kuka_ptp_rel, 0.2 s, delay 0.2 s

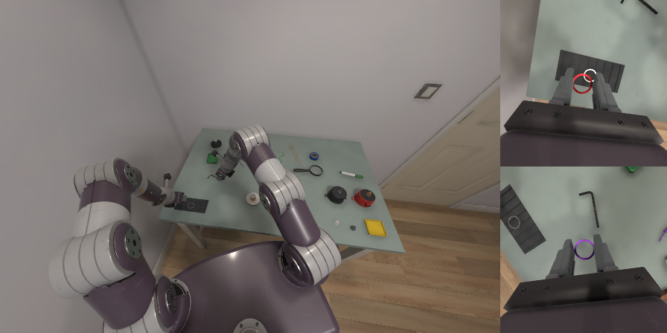R joints -13 61 0 90 -120 -14 -89, 577 -22 117, 31 29 -91, 70 -72 1, 34. L joints 7 31 46 86 118 13 35, 509 200 107, 41 -15 -90, -36 -93 -1, 34. Torso joints 795. Base. Camera 17 -21 865, 60 -18 -78, -29 -96 0

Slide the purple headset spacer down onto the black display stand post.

R: PTP_REL {A1 0.00, A2 -0.10, A3 0.09, A4 0.07, A5 0.23, A6 0.04, A7 -0.24}
R: GRIP(24.4)
L: PTP_REL {A1 -0.01, A2 -0.50, A3 0.52, A4 0.09, A5 0.38, A6 0.06, A7 -0.39}
L: GRIP(24.4)
